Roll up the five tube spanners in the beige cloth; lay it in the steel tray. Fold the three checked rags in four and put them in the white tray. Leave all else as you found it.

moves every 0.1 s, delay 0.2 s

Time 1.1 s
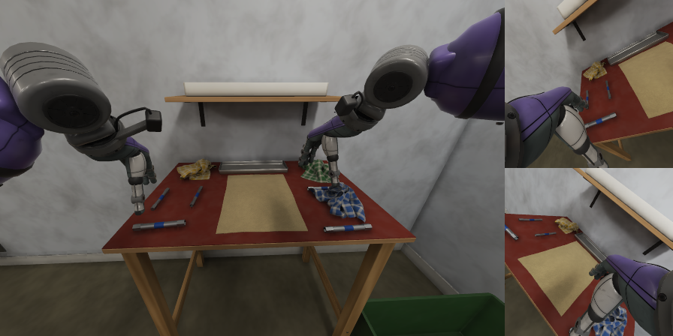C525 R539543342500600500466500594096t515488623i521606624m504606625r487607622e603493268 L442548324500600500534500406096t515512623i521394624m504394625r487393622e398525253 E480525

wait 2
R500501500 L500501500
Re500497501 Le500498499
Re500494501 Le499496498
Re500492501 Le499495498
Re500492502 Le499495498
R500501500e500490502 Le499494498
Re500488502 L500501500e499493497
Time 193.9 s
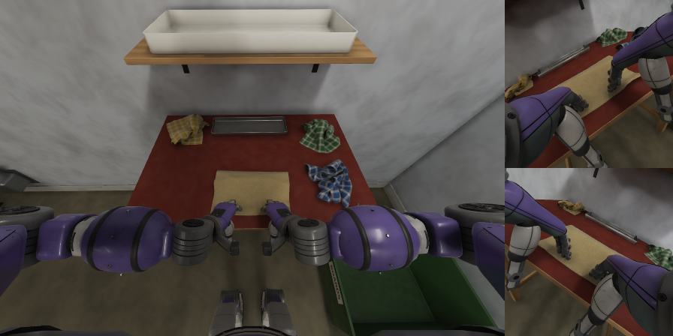C554 R512635291482598493485504599096t515488623i521604625m504607626r487606621e599572268 L485635291518598493485496401096t515512623i521394624m504394626r488394622e398571267 E500554

hold
hold
hold
Rm499501499
hold
hold
hold
hold
hold
Rm500499500
hold
hold
hold
Rm500500501
Lm499501501
Rm500499501
hold
hold
hold
Rm499499500
hold
Lm500501500
hold
hold
hold
hold
Lm500501501
hold
hold
hold
hold
hold
hold
hold
Rm500498500
Rm500498501
hold
Lm501501500
hold
hold
Lm500501500
Rm500499500
hold
R500501500
hold
hold
hold
Lm500501501
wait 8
Lm499501501
hold
hold
Lm500501500
Rm499499500
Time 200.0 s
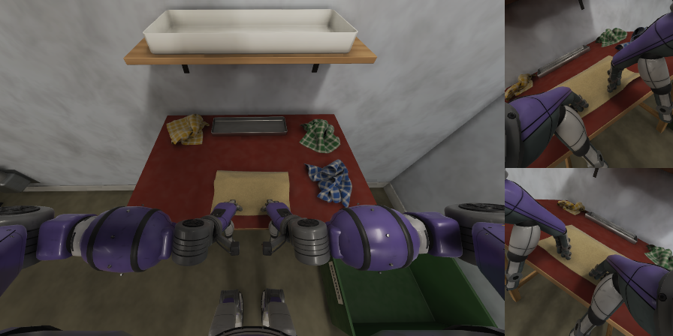C554 R512635291482598493485504599096t515488623i521604625m504606625r487606621e599572268 L485635291518598493485496401096t515512623i521394624m504394626r488394622e398571267 E500554

R501499500 L499500501
R503493502500501498500 L497493502500499502500
R506485505501502497500 L494486505501498503500
R512479510502504495500m500501500e503490508 L488479511502496505500
R519477515503506493500m501501500e505486509 L482477517503494507500m500499500
R523479519503507491500 L478478521503493509500
R524481521502507491500 L478481523502493509500
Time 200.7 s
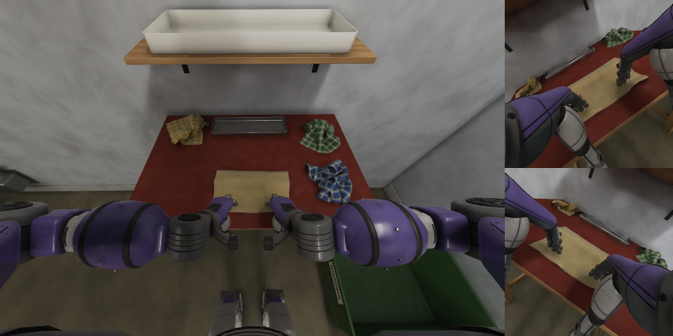C554 R516628294487599496490503599096t515488623i521604625m503606625r487606621e599569269 L481629294513599496490497401096t515512623i521394624m504394626r488394622e397569268 E500554

R520485517502506493500 L481485519501495508500
R514490512501504495500 L486490514501496506500
R508495507501502497500 L492495507
R503498503
L500500500
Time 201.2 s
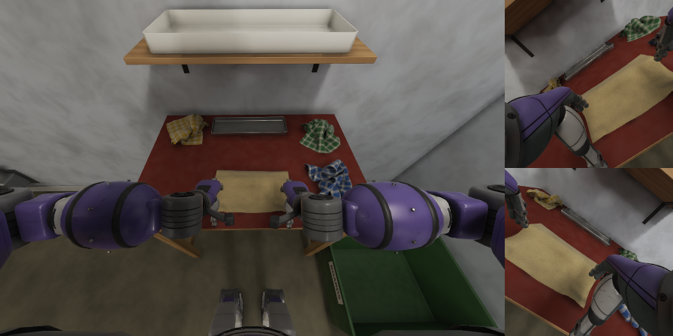C554 R526621302499600500500500600096t515488623i521604625m504606625r487606621e602564272 L472621303501600499499499400096t515512623i521394624m504394626r488394622e396564271 E500554

hold
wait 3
B508500500
B523500500
B539500500
B550501500
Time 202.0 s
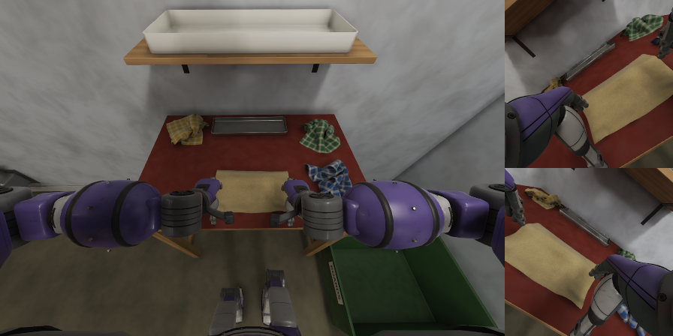C554 R526620303500600501500499600096t515488623i521604625m504606625r487606621e602563273 L471620304500600500500500400096t515512623i521394624m504394626r488394622e396564273 E500554

B553501501
B550501501
B538500500
B521500500
hold
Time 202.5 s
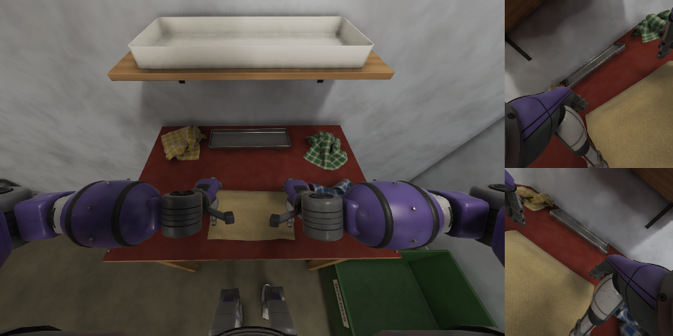C555 R526621302500600500500500600096t515488623i521604625m504606625r487606621e602563271 L471621303500600499500499400096t515512623i521394624m504394626r488394622e396564271 E500554

hold
hold
hold
hold
hold
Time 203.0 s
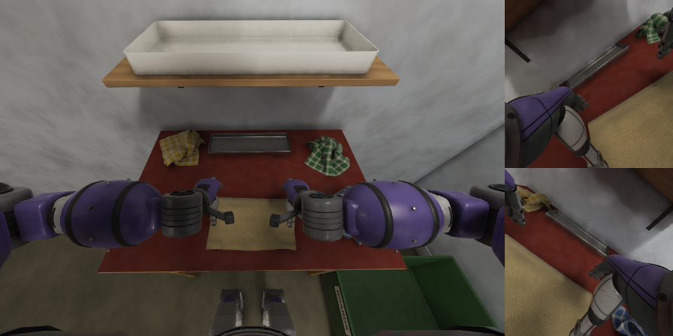C554 R526620303500600501500499600096t515488623i521604625m504606625r487606621e602563273 L471620304500600500500500400096t515512623i521394624m504394626r488394622e396564272 E500554

hold
hold
hold
hold
hold
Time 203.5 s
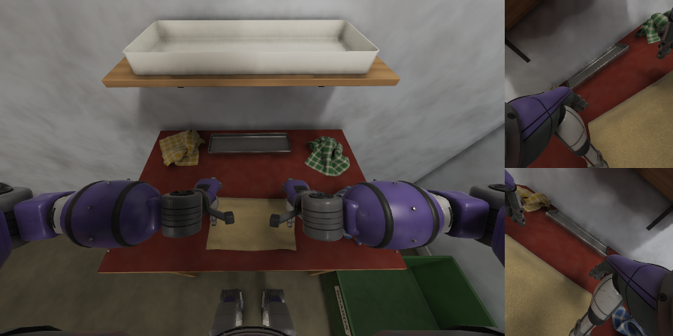C554 R526620303500600500500500600096t515488623i521604625m504606625r487606621e602563272 L471621304500600500500500400096t515512623i521394624m504394626r488394622e396564272 E500554

hold
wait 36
R500505501 L500505501
R500511502 L500511502
R501518502 L499518503
R501523503 L499522504
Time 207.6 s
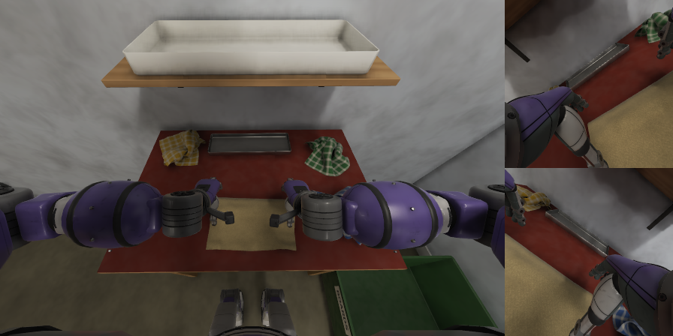C554 R526622303500600500500500600096t515488623i521604625m504606625r487606621e602563272 L471622304500600500500500400096t515512623i521394624m504394626r488394622e396564272 E500554

R500526502 L499525503
R500525501 L500525501501501500500
R500520499 L500520500
R500514499e497503501 L500514500
R500507500e498500502 L500507500
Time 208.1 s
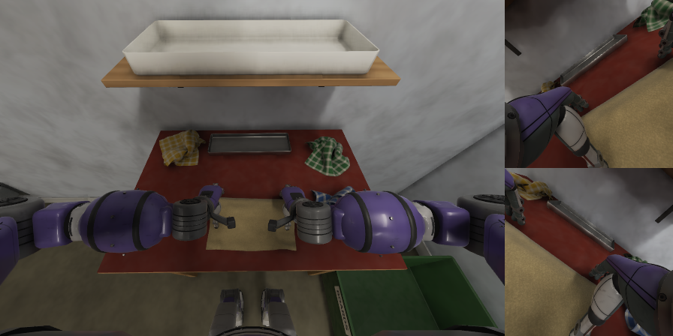C554 R527633304500600500500500600096t515488623i521604625m504606625r487606621e600568270 L471633305500600500500500400096t515512623i521394624m504394626r488394622e397568269 E500554

R500502501
L500500500
hold
hold
hold
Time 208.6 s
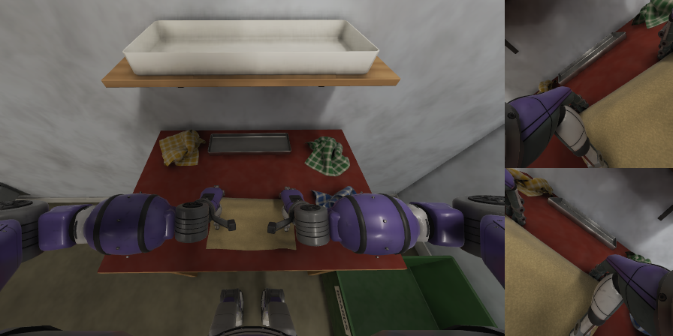C554 R527636304500600500500500600096t515488623i521604625m504607625r487606621e600569270 L471636305500600500499500400096t515512623i521394624m504393626r488394622e398569269 E500554

hold
L500500500
Rt500507502i500498501m500498500r500497500 Lt500494501i500505501m500502499r500501500
Rt500511502i500495501m500495500r500494500 Lt500490501i500509501m500505499r500505500
Rm500495500 Lt500491501i500509501m500505500
Ri500495500m500495500r500494500 Lt500493500i500506500m500506500
Rt500504500i500496500m500495500r500494500 Lt500494500i500506500m500506500r500504499
Rt500504500m500495500r500494500 Lt500494500i500506500m500505500
Rt500504500i500496500m500495500r500494500 Lt500493500i500506500m500506500r500504500
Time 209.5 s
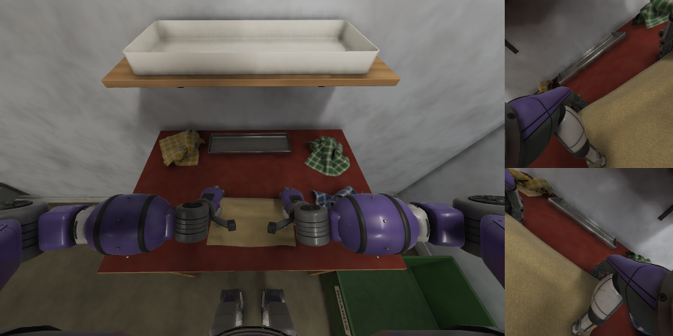C554 R527636304500600500500500600088t515497625i521599626m504602625r488600621e600568270 L471636305500600500499500400086t515502624i521404625m504399625r488399622e398569269 E500554

Rt500504500m500495500r500494500 Lt500493500i500506500m500506500r500506500
Rt500505500i500497500m500495500r500494500 Lt500493500i500506500m500505500
Ri500497500m500495500r500494500 Lt500494500i500506500m500505500r500505500
Rt500505500i500497500m500495500r500494500 Lt500494500i500506500m500505500r500505500
Rt500505500i500497500m500495500r500494500 Li500506500m500505500r500505500
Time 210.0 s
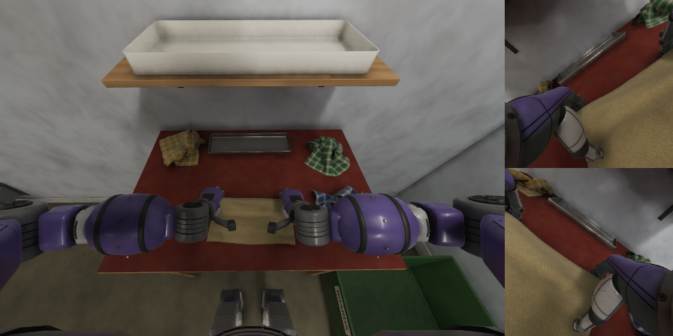C554 R527636304500600500500500600077t515502624i521593626m504594625r488590621e600568270 L471636305500600500499500400068t515493624i521413625m504408625r488406621e398569269 E500554

Ri500497500m500495500r500495500 Lt500495500i500505500m500505500r500505500
Rt500505500i500497500m500495500r500495500 Li500505500m500505500r500505500
Rt500505500i500497500m500495500r500495500 Lt500496500i500505500m500505500r500505500
Ri500496500m500495500r500495500 Lt500496500i500505500m500505500r500505500
Rt500505500m500495500r500495500 Li500505500m500505500r500505500
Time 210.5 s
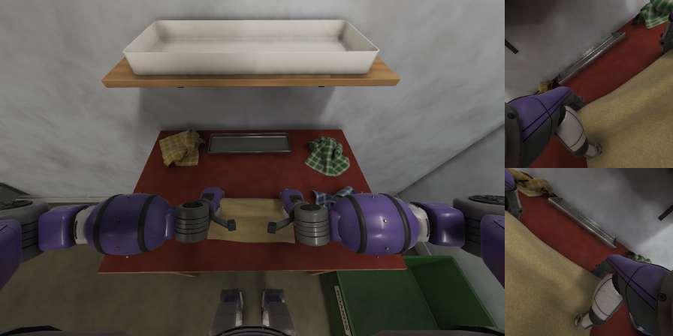C554 R527636304500600500500500600066t515506624i521589626m504587625r488582621e600568270 L471636305500600500499500400054t515487624i521420625m504415625r488413621e398569269 E500554

Rt501505500i500496500m500495500r500495500 Lt500496500i500505500m500505500r500505500
Rt501505500i500496500m500495500r500496500 Li500505500m500505500r500505500
Rt500505500i500496500m500495500r500496500 Lt500496500i500505500m500505500r500505500
Rt500505500i500496500m499495500r500496500 Lt500496500i500505500m500504500r500505500
Rt500505500i500496500m499495500r500496500 Li500505500m500504500r500505500
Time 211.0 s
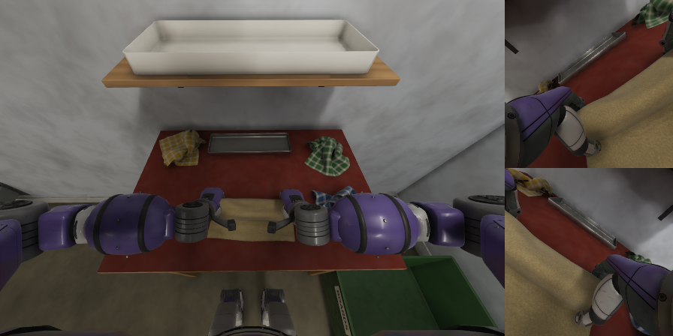C554 R527636304500600500500500600055t515511624i521583626m505579625r488575621e600568270 L471636305500600500499500400044t515484624i521427625m504423625r488421621e398569269 E500554

Rt500505500i500495500m500495500r500496500 Lt500496500i500505500m500504500r500505500
Rt500505500i500495500m500495500r500496500 Lt500496500i500505500m500504500r500505500
Rt500505500i500495500m500495500r500496500 Lt500496500i500506500m500504500r500505500
Rt500505500i500494500m500495500r500496500 Lt500495500i500506500m500504500r500505500
Rt500505500i500494500m500495500r500496500 Li500506500m500504500r500505500
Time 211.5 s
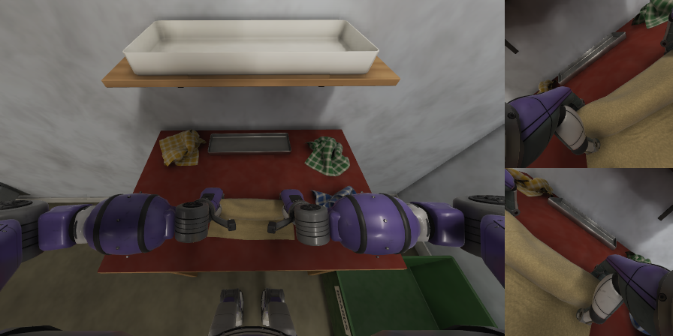C554 R527636304500600500500500600044t515516624i521578626m504572625r488569621e600568270 L471636305500600500499500400034t515481624i521434626m504429625r488429621e398569269 E500554

Rt500505500i500494500m500495500r500496500 Lt500495500i500506499m500504500r500505500
Rt500505500i500493500m500495500r500496500 Lt500495500i500507499m500504500r500505500
Rt500506500i500493500m500495500r500496500 Lt500494500i500506500m500504500r500505500
Rt500506500i500493500m500495500r500496500 Lt500494500i500505500m500504500r500505500
Rt500506500i500492499m500495500r500496500 Lt500494500i500506500m500504500r500505500
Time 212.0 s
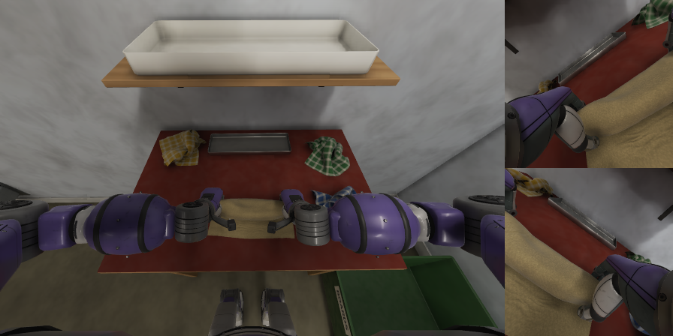C554 R527636304500600500500500600032t515520625i521570626m504565625r488563621e600568270 L471636305500600500499500400023t515476625i521442625m504435625r488436622e398569269 E500554

Rt500506500i500492499m500495500r500496500 Lt500493500i500507499m500504500r500505500
Rt500507500i500493500m500495500r500496500 Lt500493500i499507499m500504501r500505500
Rt500507500i500494500m500495500r500496500 Lt500492499i499507498m500504500r500505500
Rt500508500i500494500m500495500r500496500 Lt500491499m500505500r500505500
Rt500508499i500492499m500495500r500496500 Lt500497499m500506499r500505500
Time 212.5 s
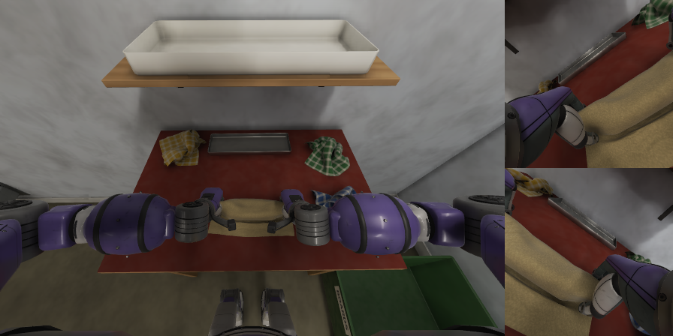C554 R527636304500600500500500600017t515527625i521560626m504557625r488557621e600568270 L471636305500600500499500400011t515471625i522448626m504441625r488444622e398569269 E500554

Rt500509499i500493499m500494500r500496500 Li500502499m500505500r500505500
Rt499509499i500492499m500494500r500496500 Lm500505500r500505500
Rt499504499i500493498m500494499r500496500 Lm500505500
Rt500508498i500495498m500497498r500496500 Lt500496499i500502499
Rt501520494i499489496m501493497 Lt500486496i499507497m500502498
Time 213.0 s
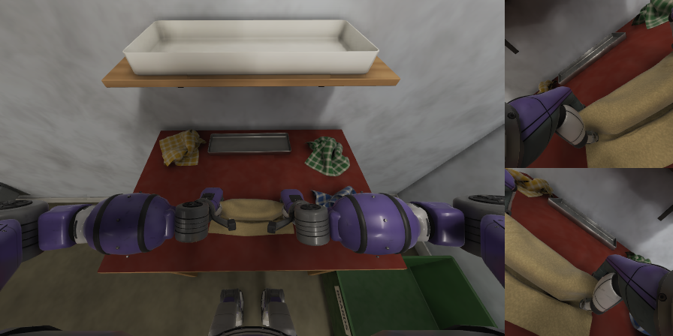C554 R526636304500600500500500600006t516532626i521554626m504551627r488551621e600568270 L471636305500600500499500400007t516470625i521448626m504448626r488451622e398569269 E500554

Rt502531488i498484493m501491495 Lt501476492i498513495m500504497
Rt503535486i498481492m501489495 Lt503467487i498518492m501507495
Rm501489494
hold
Ri500480491m503489494
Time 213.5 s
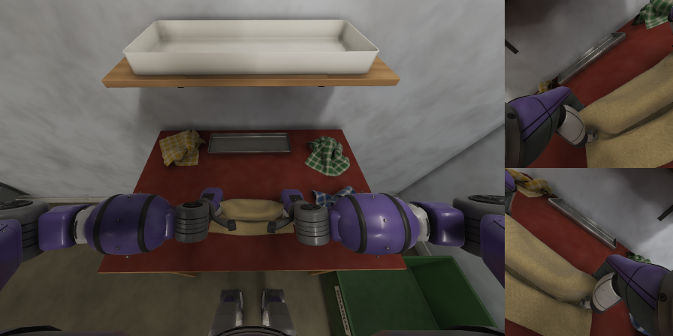C554 R526636304500600500500500600002t516534625i521552626m502550626r488547621e600568270 L471636305500600500499500400003t516467625i520449626m504450625r488453622e398569269 E500554

Li499519492
Lm499509496
Lt502469487
hold
Lt502468487i497519491m501509496
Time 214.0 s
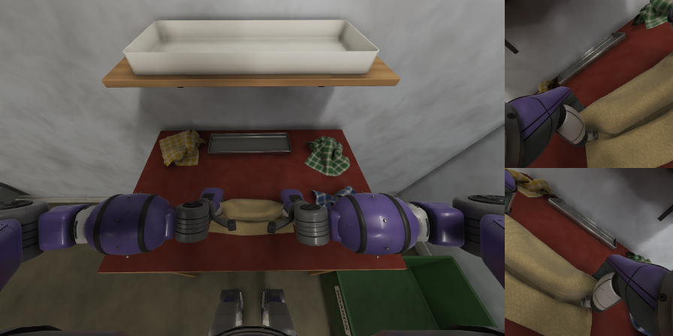C554 R526636304500600500500500600001t516535625i520552626m502549626r488547621e600568270 L471636305500600500499500400002t516467625i521450626m505450625r488453622e398569269 E500554

Lm502508496
Lt502467486
hold
hold
hold
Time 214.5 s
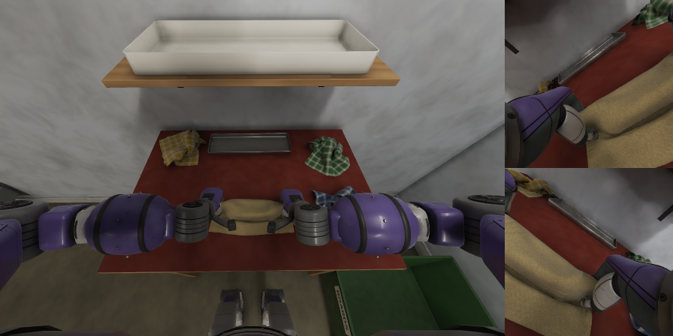C554 R526636304500600500500500600001t516535625i520552626m502549626r488547621e600568270 L471636305500600500499500400001t517466625i522449626m503452625r488453622e398569269 E500554

hold
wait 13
R502500500 L500499500
R502498500 L500498501
R501495500 L500495501e499496504
R501493501 L499492501
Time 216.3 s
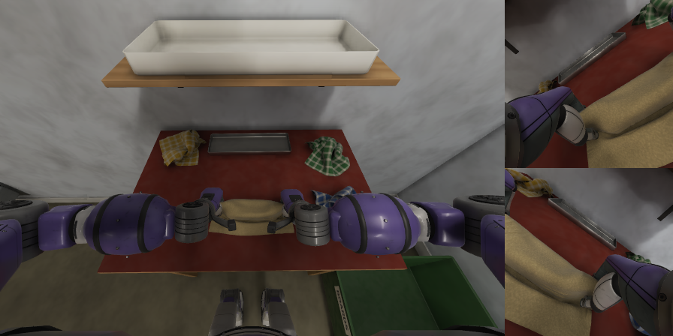C554 R526636304500600500500500600001t516535625i520552626m502550626r488547621e600568270 L471636305500600500499500400001t517466625i522449626m504451625r488453622e398569269 E500554

R501492501 L499491500
R500491501 L500491501
R500491501 L500492501
R500491501 L500491500
R500491501 L500491500
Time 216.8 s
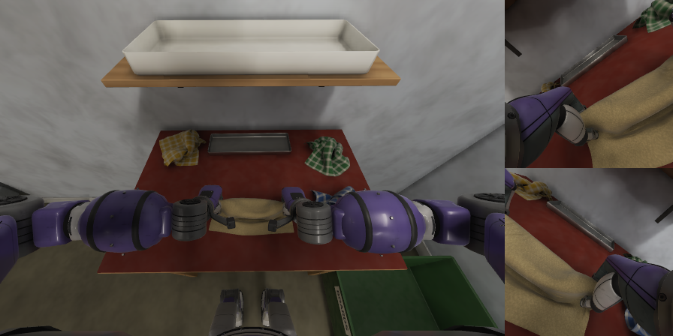C554 R527632304500600500500500600001t516535625i520552626m502550626r488547621e601567270 L471632306500600500499500400001t517466625i522449626m504451625r488453622e397568270 E500554

R500491500 L500491500
R500493500 L500493500
R500495500 L500495500
hold
hold
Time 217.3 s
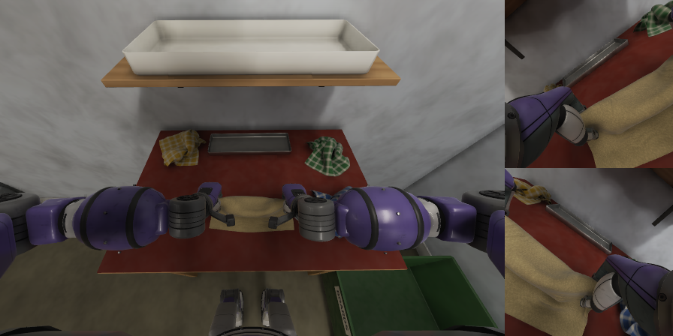C554 R527628304500600500500500600001t516535625i520552626m502549626r488547621e601566270 L471628305500600500499500400001t517466625i522449626m504451625r488453622e397566270 E500554

hold
hold
R500497502 L500497501
R500494503 L500494503
R500490505 L499490504
R500488506 L499488505
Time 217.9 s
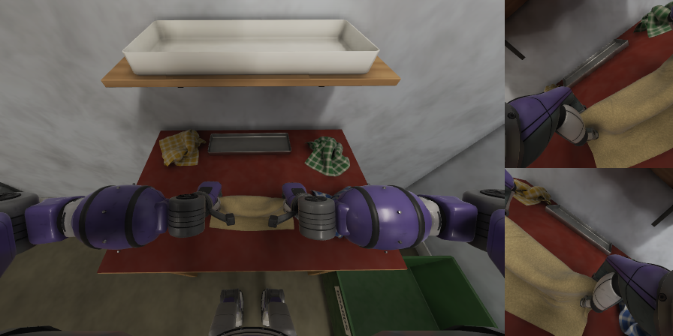C554 R526627305500600500500500600001t516535625i520552626m502550626r488547621e601566271 L471627306500600500499500400001t517466625i522449626m504451625r488453622e396566271 E500554

R500488507 L499488506
R500489508 L499488507
R500490509e500492507 L499490508
R500491510 L499491509
R500492512 L500492511e500492506
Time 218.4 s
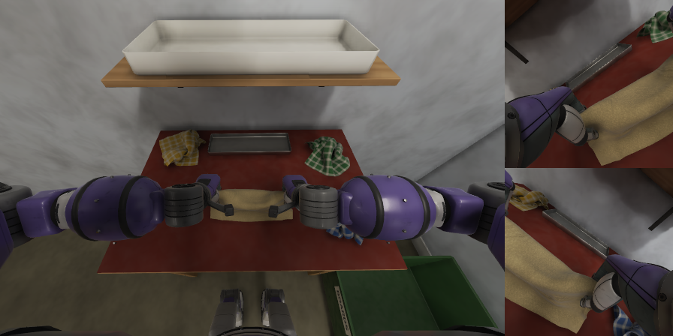C554 R526621308500600500500500600001t516535625i520552626m502550626r488547621e601563273 L471621309500600500499500400001t517466625i522449626m504451625r488453622e396564272 E500554

R500493513 L500493512e500492507
R499494513 L499494512
R499495512 L499495512
R500493513 L499493513
R500494513 L499494512
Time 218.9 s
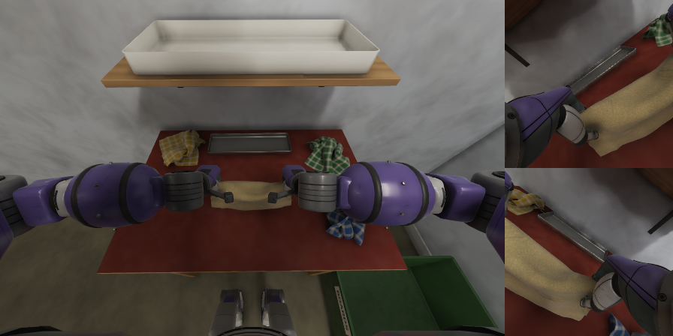C554 R526618314500600500500500600001t516535625i520552626m502550626r488547621e601560276 L470618315500600500499500400001t517466625i522449626m504451625r488453622e396560275 E500554

R500495511 L499495510
R500497507 L499496507
R500498503
R500499501 L500499501
hold
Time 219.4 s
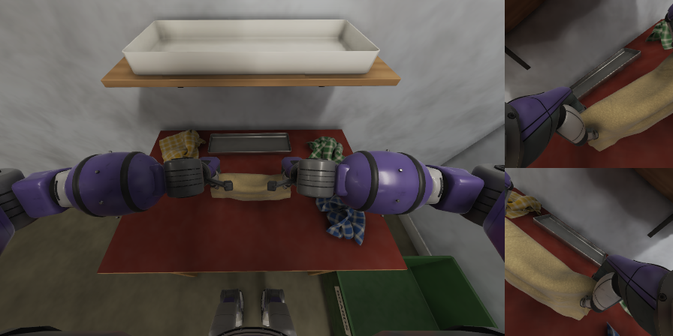C554 R526616320500600500500500600001t516535625i520552626m502549626r488547621e600559278 L470616320500600500499500400001t517466625i522449626m504451625r488453622e397559276 E500554

hold
hold
hold
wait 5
R500498506 L499498505
R499497513501500500500 L499497512501500500500
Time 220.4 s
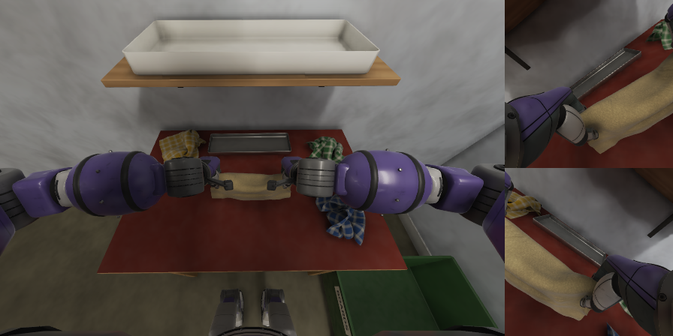C554 R526616320500600500500500600001t516535625i520552626m502550626r488547621e600559278 L470616320500600500499500400001t517466625i522449626m504451625r488453622e397559277 E500554

R498495521503500500500 L498495521503500500500
R498494526504500500500 L497495526504500500500
R498494529504500500500e494494509 L497494529504500500500
R498495529504500500500e493494509 L497494529504500499500
R498495529505500500500e493496509 L497494529505500499500
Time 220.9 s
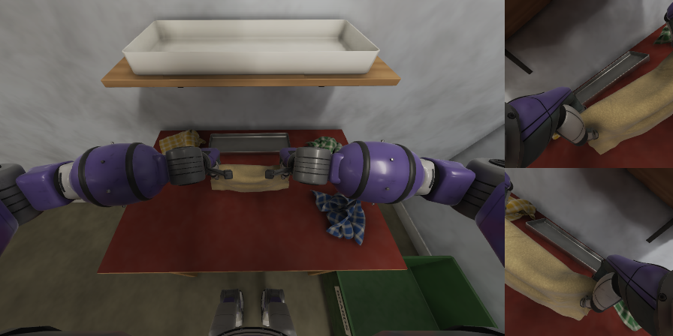C554 R525614329500600504500496600001t516535625i520552626m502550626r488547621e598558280 L469614329499600504499504400001t517466625i522449626m504451625r488453622e397558278 E500554

R498496529505500500500 L497495529505500500500
R499496529505500500500 L498497529505500500500e506497508
R499496529505500501500 L499497530506500500500e506496508
R500499530505500500500 L499498530506500500500
R500500529506500500500 L500499528505500500500m500509495
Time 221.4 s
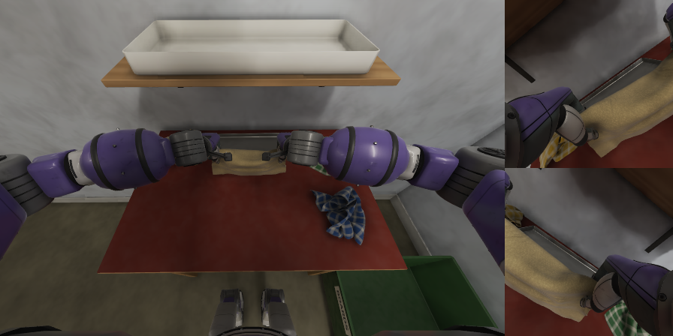C554 R524612345500599512500488599001t516535625i520552626m502550626r488547621e594557285 L469612345500599512499512401001t517466625i522449626m504451625r488453622e400557282 E500554

R501499529506500500500 L500499529506500500500
R501499529506500501500 L500499530506500500500
R500499530506500501500 L499499529506500500500
R500499530506500500500e489499508 L499499529506500499500
R500499529506500500500e489498508 L499500529506500499500
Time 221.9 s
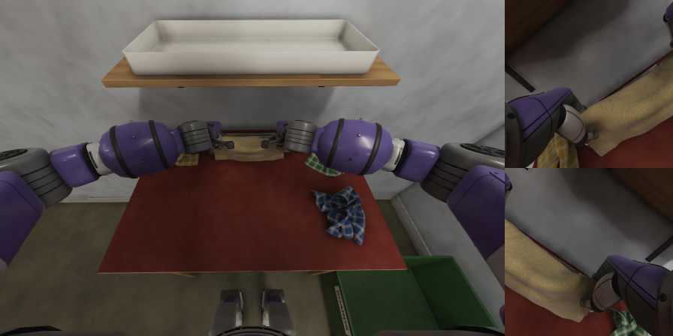C554 R524612361500598521500479598001t516535625i520552626m501550626r488547621e590557288 L469612360500598521500521402000t517466625i522448626m502453625r488453622e405557285 E500554

R501499529506500500500e488500507 L500499530506500500500
R501501529506500500500e487502507 L500499529506500500500
R500501529506500500500t503532486 L500499529506500500500
R500501529505500500500 L499501529506500500500e514501509
R500501530505500500500 L499501529506500500500
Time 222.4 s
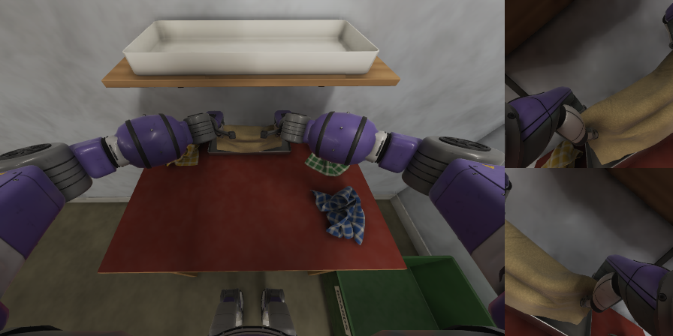C554 R524612377500595531500469595001t516535625i520552626m501550626r488547621e583557292 L469612376500595530500530405000t517465625i522448626m502453625r488453622e411558289 E500554

R501504529505500500500 L499504528505500500500
R501507527505500500500 L499506528505500500500
R501509524505500500500 L499509525505500500500
R500512521504500501500 L499512521504500500500
R500514513 L499514512
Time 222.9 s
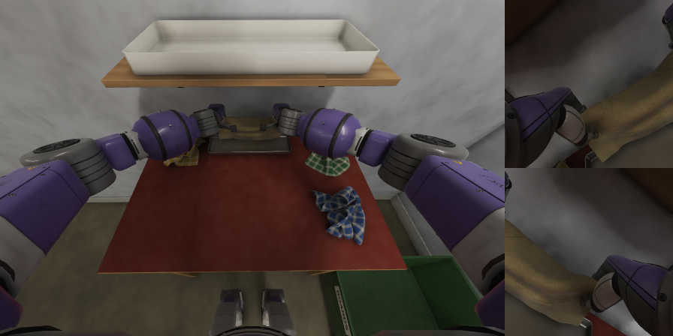C554 R524614390501593537500463593001t516535625i520552626m501550626r488547621e574559296 L469614389500593537499537407000t517465625i522448626m502453625r488453622e419560294 E500554

R501513505 L499513505
R501508500 L500508501
hold
hold
hold
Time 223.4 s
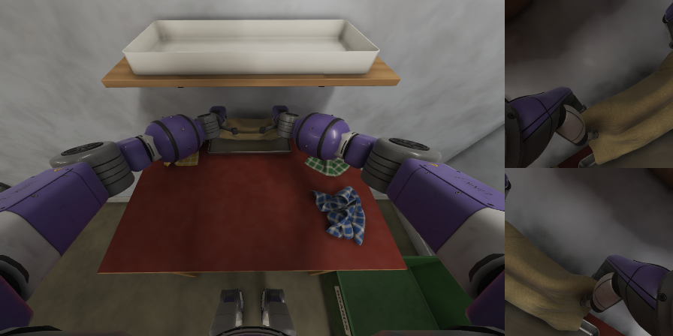C554 R524620396500591540500460591001t516535625i520552626m501550626r488547621e567562296 L469620396500591540499540409000t517465625i522448626m502453625r488453622e426563295 E500554

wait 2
R500501498 L499500497
R500502495499500500500 L499502494499500500500
R501503491498500500500e506498499 L499503491498500500500
R501504489498500500500e508498499 L499504489498500500500
R501505489497500500500 L500505488497500500500
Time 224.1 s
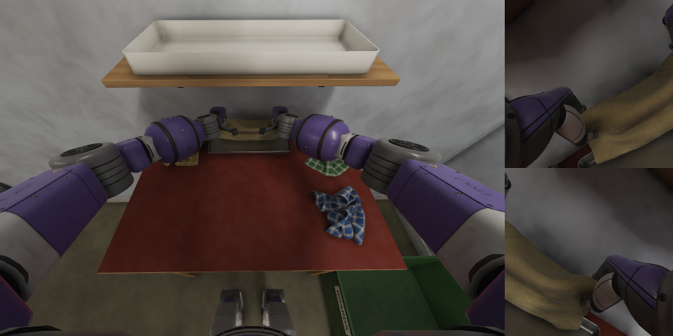C554 R524621395500592540500460592001t516535625i520552626m501550626r488547621e567563296 L469621395500592540499540408000t517465625i522448626m502453625r488453622e426564294 E500554

R500506489496500500500 L500507489496500500500e494498499
R500505490496500500500 L500505491496500500500e495496500
R501506490496500500500 L499506490496500500500
R501507490495500500500 L499507490495500500500
R500506491495500500500 L499506490495500500500
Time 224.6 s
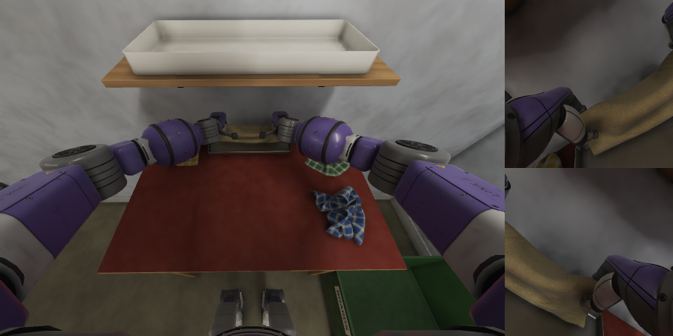C554 R524623390500594535500465594001t516535625i520552626m501550626r488547621e571563295 L469623389500594535500535406000t517465625i522448626m502453625r488453622e423563294 E500554

R500506492495500500500 L500506492495500500500
R500506493495500500500 L500506494495500500500
R500506495495500500500 L500506496495500500500
R500505497495500500500 L500505497495500500500
R500506498495500500500 L500506497495500500500
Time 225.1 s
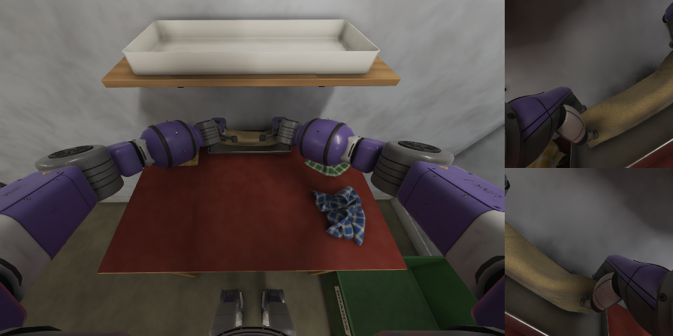C554 R524628385500596526500474596001t516535625i520552626m501550626r488547621e572563295 L469628384500596526500526404000t517465625i522448626m502453625r488453622e422563293 E500554

R501506498495500500500 L500506498495500500500
R500507498495500500500 L500507498495500500500
R500506499496500500500 L500506499496500499500
R500507500495500500500 L500507500495500499500
R500507501495500500500 L500507501495500500500
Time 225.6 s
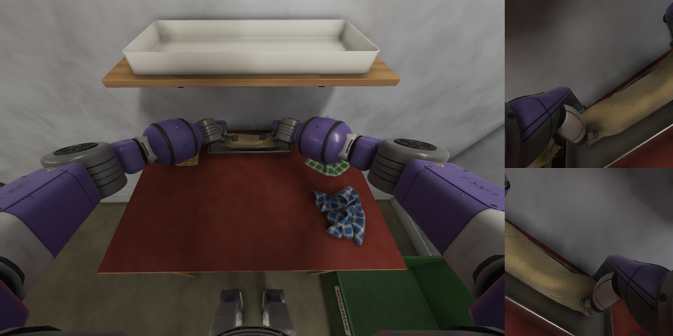C554 R524631383500598518500482598001t516535625i520552626m501550626r488547621e570562296 L469631383500598518500518402000t517465625i522448626m502453625r488453622e424562294 E500554

R500506502496500500500 L500506502496500501500
R500504501497500500500 L500505501497500500500
R500502501
hold
R501501500
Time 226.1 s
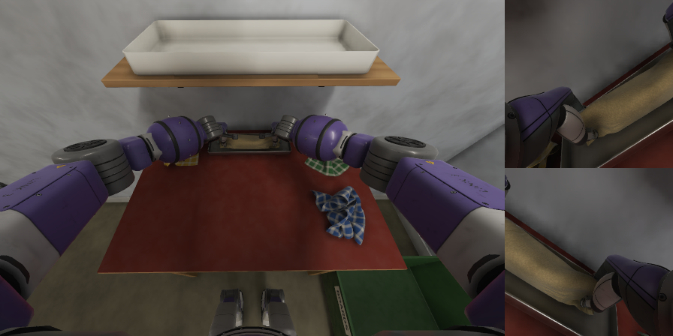C554 R524634384500599511501489599001t516535625i520552626m501550626r488547621e566562297 L469634383500599511500511401000t517465625i522448626m502453625r488453622e427562296 E500554

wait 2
Rt502529488i500483493m503491495r499503501 Lt501472488i497517492m502505497r499497501
Rt500509496i501501499m502507500r498515503 Lt499491496i499499499m501492501r499488502
Rt500484500i502520502m500526501r498528502 Lt498516500i500477501m500472502r499468502
Rt500473499i502529500m500529499r500535500 Lt497527500i498467500m499463501r500468500
Rt499469499i502527498m502528498r501524498 Lt498531500i498469498m502471499
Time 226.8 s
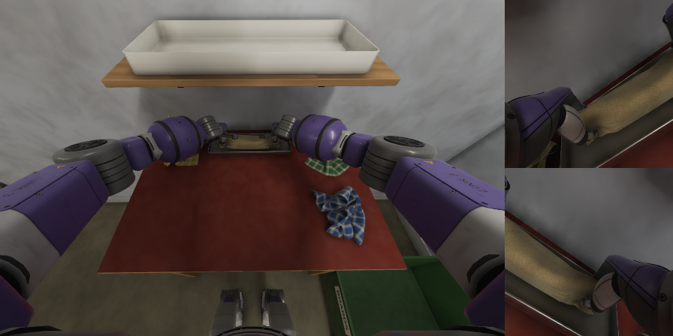C554 R524634384500600510500490600002t515535625i517553626m502551627r487551623e566562297 L469635383500600510500510400001t518465625i524448626m503451625r487450623e427562296 E500554

Rt499472498i501518497r502512498 Lt499518500i498484498m502485499r501490498
Rt499484499i501508499r501505499 Lt500510499r501494498
Rt500491499i500503500m500503500 Lt500505499
Rt500497500i500498500r500501500 Lm500499500
Rt500510501i500494500m500498500r500498500 Lt500500501
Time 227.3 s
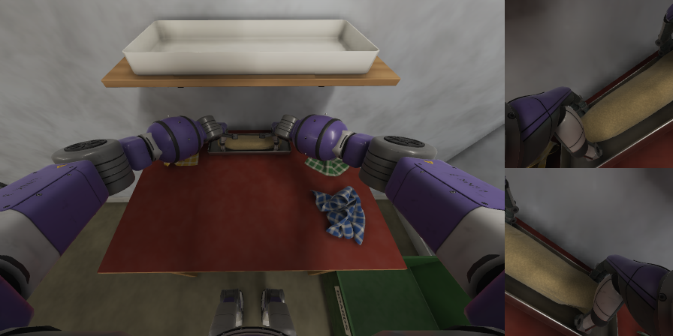C554 R524635384500600510501490600066t515503623i521585625m504584625r487584622e566562297 L469634383500600510500510400062t515492624i521414625m504415625r487417622e427562296 E500554

Rt501523500i500489500m500495500r500500499 L500500501t500497501
Rt502533498i500485499m500492499
Rt500501500i500505500m500502500 Lt500494500i500503500m500501499
Rr500501500 Lt501485499i500508500m500504499
Rt499482501 Lt501477498i500513499m500506499
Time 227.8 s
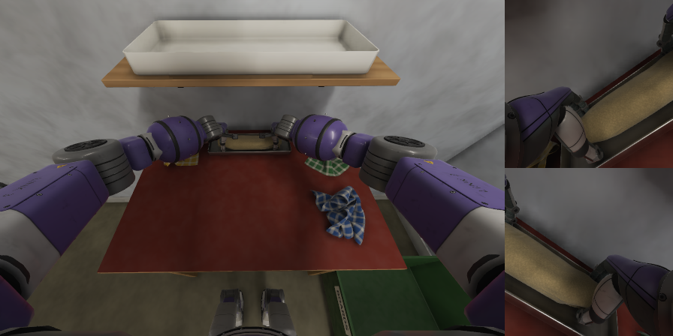C554 R524635384500600510501490600042t516521624i521575625m504580625r487585621e566562297 L469634383500600510500510400065t515495624i520414625m504415625r488415621e427562296 E500554

Rt499489500m500503501 Lt501483498m500507499r500509500
Rt500492500m500502501 Lt500495500i500506500m500507500r500513500
Lt499508501i501499501m500505501r500514500
R500497500t500495500m500502500 L500496500i501499501r500509500
R500491500 L500490500t499505501m500503501r500506500
